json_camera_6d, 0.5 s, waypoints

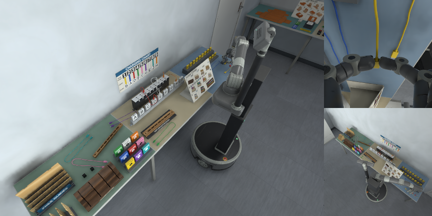R 767 -541 2228, -25 75 61, 77 53 -34, 6, tips 0 -17 158, 30 110 169, 0 12 160, -30 109 170. Base. Camera 1442, 0 -65 -76
{"arm": {"position": [0.767, -0.541, 2.228], "rotation": [0.581, -0.384, 0.718, 0.774, 0.534, -0.341], "gripper": 0.006, "thumb": [0.000, -0.017, 0.158], "index": [0.030, 0.110, 0.169], "middle": [0.000, 0.012, 0.160], "ring": [-0.030, 0.109, 0.170]}, "base": [0.000, 0.000, 0.000]}

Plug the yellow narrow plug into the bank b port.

{"arm": {"position": [0.816, -0.623, 2.207], "rotation": [0.537, -0.642, 0.547, 0.806, 0.581, -0.109], "gripper": 0.000, "thumb": [0.000, -0.008, 0.153], "index": [0.030, 0.108, 0.170], "middle": [0.000, -0.002, 0.152], "ring": [-0.030, 0.108, 0.171]}, "base": [0.000, 0.000, 0.000]}
